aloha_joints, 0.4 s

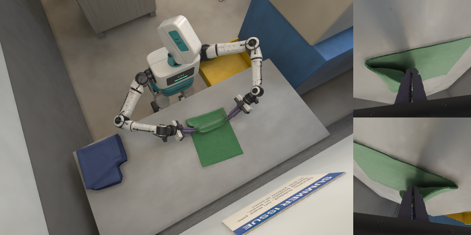R joints 67 53 -56 109 104 -61 135, 485 -74 866, 19 76 -62, -97 6 -23, 4. L joints -50 127 42 93 158 -53 91, 513 184 867, 13 -70 -70, 98 -2 20, 4. Torso joints 178. Base. Camera 770 -307 2154, -31 13 -94, 44 90 -2
[-0.879, 2.212, 0.729, 1.622, 2.751, -0.930, 1.580, 0.03, 1.166, 0.925, -0.978, 1.899, 1.821, -1.073, 2.357, 0.03, 0.178, 0.000, 0.000, 0.000]

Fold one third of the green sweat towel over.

[-0.912, 2.230, 0.745, 1.603, 2.727, -0.892, 1.779, 0.00, 1.156, 0.925, -0.997, 1.878, 1.803, -1.038, 2.517, 0.00, 0.177, 0.000, 0.000, 0.000]
